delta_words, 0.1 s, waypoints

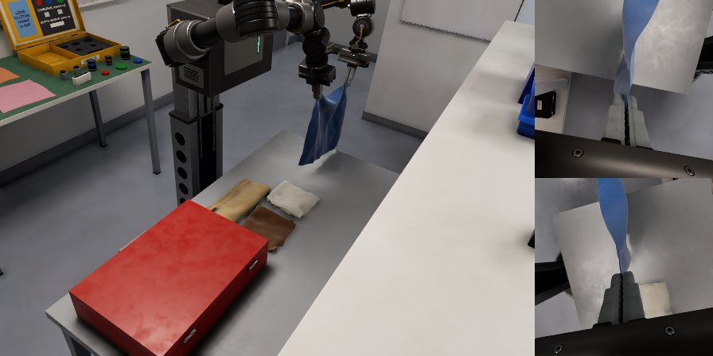R 210 597 1272, 18 95 27, 83 0 -56, 2. L 352 639 1483, -15 96 -22, -83 0 56, 2. Base. Camera 941, 4 60 80, 100 -7 0

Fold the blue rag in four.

R left 6 down 10 away 4 tipnear 2 cw 2 tipleft 1 close 1 L left 3 up 5 away 4 tipaway 3 tipright 2 close 2 B500500500
